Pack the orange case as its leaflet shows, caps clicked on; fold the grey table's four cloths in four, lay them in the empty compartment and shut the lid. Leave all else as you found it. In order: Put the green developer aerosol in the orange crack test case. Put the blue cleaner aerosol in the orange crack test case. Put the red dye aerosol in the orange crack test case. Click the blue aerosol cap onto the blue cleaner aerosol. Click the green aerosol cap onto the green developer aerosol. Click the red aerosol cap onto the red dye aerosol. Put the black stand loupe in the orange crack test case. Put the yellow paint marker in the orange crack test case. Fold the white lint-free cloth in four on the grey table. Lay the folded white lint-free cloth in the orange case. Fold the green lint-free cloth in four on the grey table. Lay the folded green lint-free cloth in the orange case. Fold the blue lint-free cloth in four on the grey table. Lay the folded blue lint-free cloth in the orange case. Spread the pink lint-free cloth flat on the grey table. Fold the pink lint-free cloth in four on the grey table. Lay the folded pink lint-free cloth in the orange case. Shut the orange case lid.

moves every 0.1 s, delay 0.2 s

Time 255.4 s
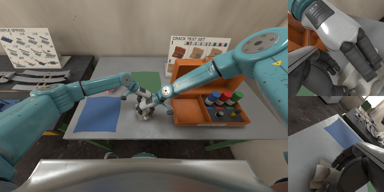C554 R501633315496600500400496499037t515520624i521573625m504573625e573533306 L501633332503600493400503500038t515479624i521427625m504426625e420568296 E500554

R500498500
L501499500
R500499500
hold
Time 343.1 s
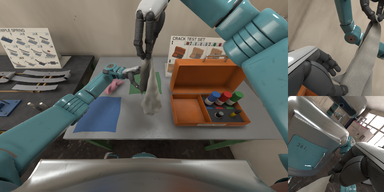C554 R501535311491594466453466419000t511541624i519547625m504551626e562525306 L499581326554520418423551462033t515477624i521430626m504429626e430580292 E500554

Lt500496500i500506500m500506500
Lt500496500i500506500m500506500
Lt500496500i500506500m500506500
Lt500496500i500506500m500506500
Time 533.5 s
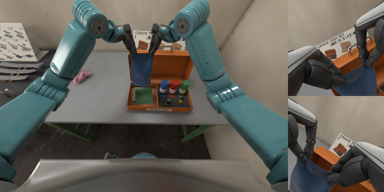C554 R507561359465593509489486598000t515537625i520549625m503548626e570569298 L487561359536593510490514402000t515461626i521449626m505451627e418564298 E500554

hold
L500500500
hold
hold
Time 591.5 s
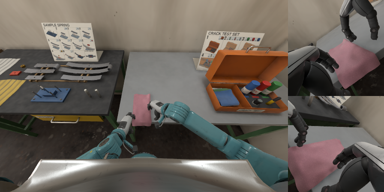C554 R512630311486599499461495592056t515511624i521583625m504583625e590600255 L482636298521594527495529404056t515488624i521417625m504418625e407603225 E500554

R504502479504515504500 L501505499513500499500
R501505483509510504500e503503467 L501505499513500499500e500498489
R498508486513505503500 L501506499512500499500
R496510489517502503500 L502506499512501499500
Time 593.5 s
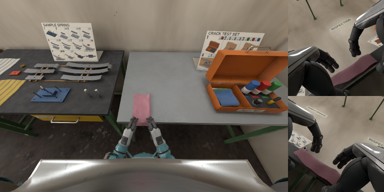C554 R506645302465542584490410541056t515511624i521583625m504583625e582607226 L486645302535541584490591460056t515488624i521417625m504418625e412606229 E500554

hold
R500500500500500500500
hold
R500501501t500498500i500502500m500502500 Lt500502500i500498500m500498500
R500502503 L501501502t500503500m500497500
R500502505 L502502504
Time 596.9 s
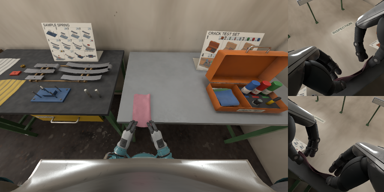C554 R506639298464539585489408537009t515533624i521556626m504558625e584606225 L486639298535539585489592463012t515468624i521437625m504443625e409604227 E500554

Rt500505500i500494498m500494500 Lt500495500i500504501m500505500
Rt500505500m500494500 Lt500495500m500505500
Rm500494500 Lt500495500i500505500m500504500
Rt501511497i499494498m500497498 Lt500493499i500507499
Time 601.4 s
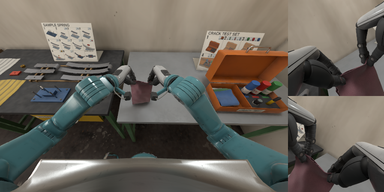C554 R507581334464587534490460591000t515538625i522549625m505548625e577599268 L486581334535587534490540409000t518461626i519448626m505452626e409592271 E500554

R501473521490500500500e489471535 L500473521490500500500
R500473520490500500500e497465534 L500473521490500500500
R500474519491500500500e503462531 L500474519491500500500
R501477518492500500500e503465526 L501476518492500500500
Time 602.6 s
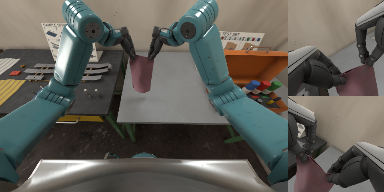C554 R507560349465593509489486598000t515538625i522549625m505548625e572570297 L486560349535593510489514402000t518460626i519448626m505452626e421571296 E500554

hold
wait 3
B500499500
B500494500
R500500500 B500486500
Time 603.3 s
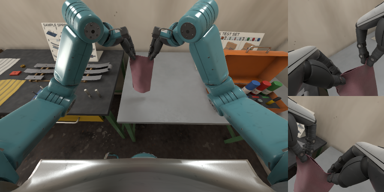C554 R507560349465593509489486598000t515538625i522549625m505548625e572571297 L486560349536593510489514402000t518460626i519448626m505452626e421571295 E500554

B499479500
B499472500
B499465500
B499458500
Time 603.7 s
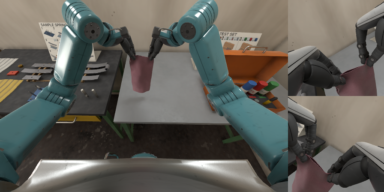C554 R507560349465593509489486598000t515538625i522549625m505548625e571571297 L486560349536593510489514402000t518460626i519448626m505452626e420571295 E500554

B498452500
B498447500
B498443499
B498439499
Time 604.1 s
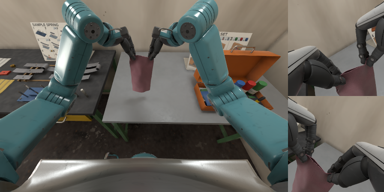C554 R507560349465593509489486598000t515538625i522549625m505548625e569571297 L486560349536593510489514402000t518460626i519447626m505452626e418571295 E500554

B498436500
B498433500
B498431500
B498430500
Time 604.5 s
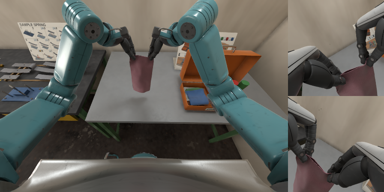C554 R507560349465593509489486598000t515538625i522549625m505548625e568571297 L486560349536593510489514402000t518460626i519447626m505452626e418571296 E500554

B498430500
B498430500
B498432500
B498434499
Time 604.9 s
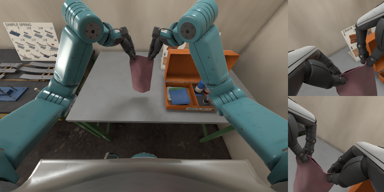C554 R507560349465593509489486598000t515538625i522549625m505548625e568571297 L486560349536593510489514402000t518460626i519447626m505452626e417571296 E500554

L499500500 B498437499
B498441500
B498445500
B499450500
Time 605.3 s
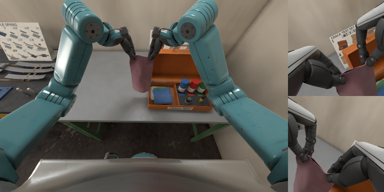C554 R507560349465593509489486598000t515538625i522549625m505548625e569571297 L486560349536593510489514402000t518460626i519447626m505452626e418571296 E500554

B499456500
B499462500
B499468500
B499475500
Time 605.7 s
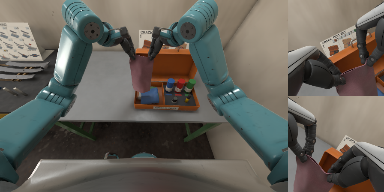C554 R507560349465593509489486598000t515538625i522549625m505548625e570571297 L486560349536593510489514402000t518460626i519447626m505452626e419571295 E500554

B499482500
B500490500
hold
hold
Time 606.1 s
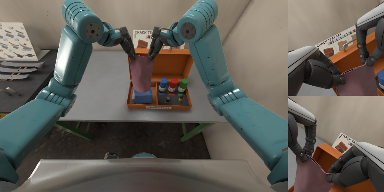C554 R507560349464593509489486598000t515538625i522549625m505548625e571571297 L486560349536593510489514402000t518460626i519447626m505452626e420571295 E500554

hold
hold
hold
hold
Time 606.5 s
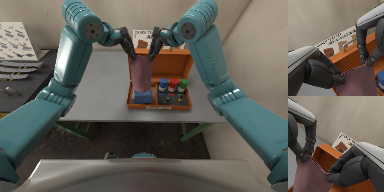C554 R507560349465593509489486598000t515538625i522549625m505548625e572571297 L486560349536593510489514402000t518460626i519447626m505452626e421571295 E500554

hold
hold
hold
hold
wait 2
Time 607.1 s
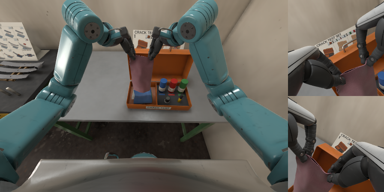C554 R507560349465593509489486598000t515538625i522549625m505548625e572571297 L486560349536593510489514402000t518460626i519447626m505452626e421571295 E500554

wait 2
R500500503 L500500503
R500500507 L500501507
R500500512 L500501511
R500500514 L500501514
R501501516 L500501517
R501501517 L500501518
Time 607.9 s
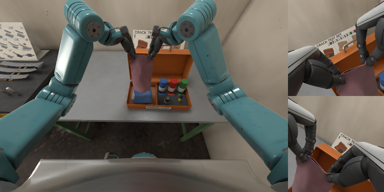C554 R507560352465593509489486598000t515538625i522549625m505548625e572570298 L486560352536593510489514402000t518460626i519447626m505452626e422570296 E500554

R500501518 L500501518
R500500518 L500502518500499500500
R501501518e502491504 L500502518
R501502517e507488504 L500502516
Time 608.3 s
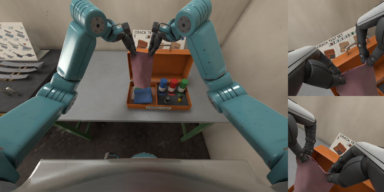C554 R507560359465593509489486598000t515538625i522549625m505548625e570568299 L486560359536593509489514402000t518460626i519447626m505452626e423568297 E500554

R501503514e505491503 L500503514
R500503511 L500504511
R500504509 L499505509
R500506507 L500506507
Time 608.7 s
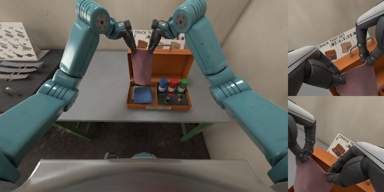C554 R507561366465593509489486598000t515538625i522549625m505548625e572564300 L486561366536593509490514401000t518460626i519447626m505452626e425566299 E500554

R500509503 L500509503
R500511499 L500510499501500500500
R500511496501500500500 L500511496
R500511494e500514493 L500511494501500500500
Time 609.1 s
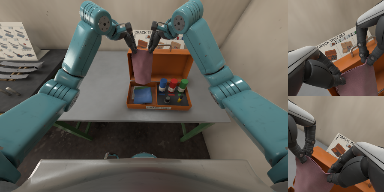C554 R507563369465593509489486598000t515538625i522549625m505548625e571564300 L486564369536593509490514401000t518460626i519447626m505452626e425567298 E500554

R500511493501500500500 L500511493501500500500
R500511492501500500500 L500511492
R500512490501500500500 L500512490501500500500
R501513488501500500500 L500513488
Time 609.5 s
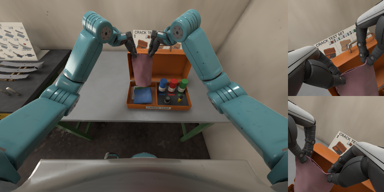C554 R507568367465593510489485598000t515538625i522549625m505548625e571569298 L486569367536593511490516402000t518460626i519447626m505452626e424571296 E500554

R500513487 L500513487501500500500
R500513487501500500500 L499513487
R500513487501500500500 L499513487501500500500
R500513487 L500513487
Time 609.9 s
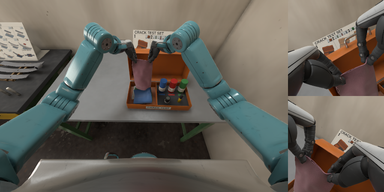C554 R507573362465593512489483598000t515538625i522549625m505548625e574574294 L486574362536593512490517402000t518460626i519448626m505452626e422576292 E500554

R500513488501500500500 L500513488501500500500
R500513487 L500513488
R500513487501499500500 L500513487
R501513487 L500513486501500500500
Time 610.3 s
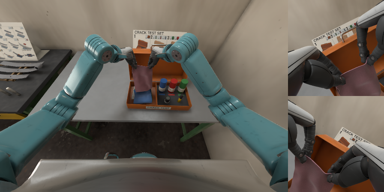C554 R507579357464592514489482598000t515538625i522549625m505548625e576580290 L486580357536592514490518402000t518460626i519448626m505452626e419581288 E500554

R500514486 L500513486
R500514486501500500500 L500514486
R500513486 L500514486
R500513486 L500513486
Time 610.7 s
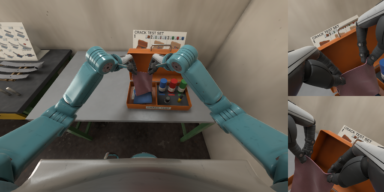C554 R507585351464592514489481597000t515538625i522549625m505548625e578584286 L486585351536592515490520402000t518460626i519448626m505452626e417586283 E500554

R500513486500500500500 L500513486501500500500
R500514486 L500514486
R500514486 L500514486
R500513486501500500500 L500513487
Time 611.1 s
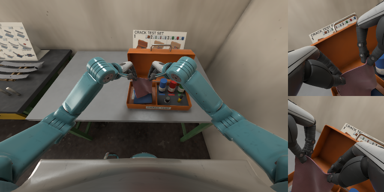C554 R507590345464592515489479597000t515538625i522549625m505548625e581589280 L486591345536592516490520403000t518460626i519448626m505452626e415590277 E500554

R500513486 L500513487501501500500
R500513486 L500513486
R500513487 L500513486e493505488
R500512489501500500500 L500511488
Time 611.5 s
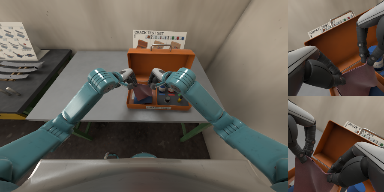C554 R507596339464592516489478597000t515538625i522549625m505548625e583592275 L486596340536592516490521403000t518460626i519448626m505452626e413594272 E500554

R500509491 L500509491
R500507493 L500507493501500500500
R500504496 L500504496
hold
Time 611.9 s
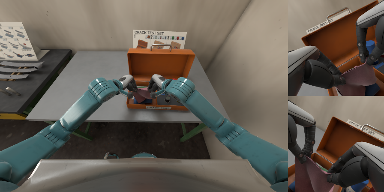C554 R507601335464592517489477597000t515538625i522549625m505548625e584595270 L486601334536592517490522403000t518460626i519448626m505452626e411596267 E500554

hold
hold
hold
R500497501 L500497501500499500500
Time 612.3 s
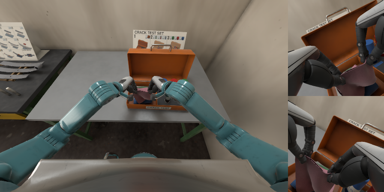C554 R507602334464592517489477597000t515538625i522549625m505548625e584596269 L486602333536592518490523403000t518460626i519448626m505452626e411596265 E500554

R500495501501501500500 L500495502501499500500
R500492502502501500500 L500491503
R500490503502501500500 L499489503502499500500
R500488504502501500500e500495507 L499488503503499500500
R500488504502501500500e500495508 L500488503503499500500
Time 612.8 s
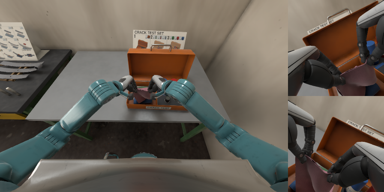C554 R507600334464592519490476597000t515538625i522549625m505548625e584596269 L486600334536592519490523403000t518460626i519448626m505452626e411596266 E500554

R500488503503501500500 L500487503502499500500
R500487503503501500500 L500487504502499500500
R500486504503501500500 L500486504503499500500
R500487504502501500500 L500486504503499500500
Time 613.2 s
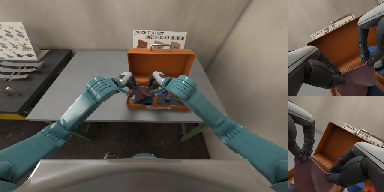C554 R507595336465591522491473596000t515538625i522549625m505548625e583594272 L486595336535591523492527404000t518460626i519448626m505452626e412595269 E500554

R500488504502501500500 L500487503502499500500
R500488504503501500500 L499487503502499500500
R500488503 L499487504503499500500
R500489503502501500500 L500488504503499500500
